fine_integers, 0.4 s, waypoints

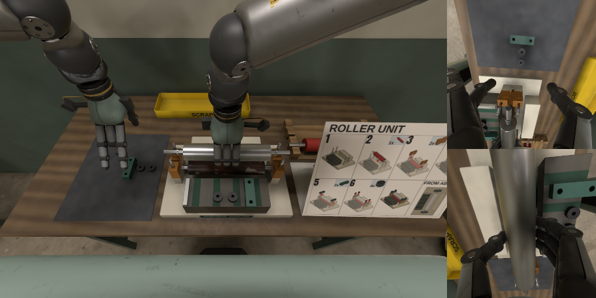R 417 -8 130, 0 0 -100, -100 0 0, 42, tips 0 -31 144, 23 29 146, 0 29 147, -23 29 146. L 445 261 164, 0 1 -100, 100 0 0, 89, tips 0 54 145, 23 -101 130, 0 -53 147, -23 -102 129. Base. Head 0 55. Camera 128 2 558, 57 0 -82, 0 -100 0
41727,-756,12983,22193,-22194,28,4246,0,-3146,14431,2303,2889,14646,0,2871,14666,-2303,2875,14638,44540,26111,16398,-22225,-22143,-63,8907,0,5418,14463,2303,-10129,13043,0,-5259,14701,-2303,-10233,12935,0,0,0,-2,9590

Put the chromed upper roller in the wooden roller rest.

44409,-1637,16699,22133,-22160,3,2731,0,608,12662,2303,519,13922,0,299,13845,-2303,510,13918,44496,26105,16367,-22069,-22224,-45,8996,0,5457,14458,2303,-10324,12924,0,-5298,14698,-2303,-10224,12944,13,55,2,45,9595
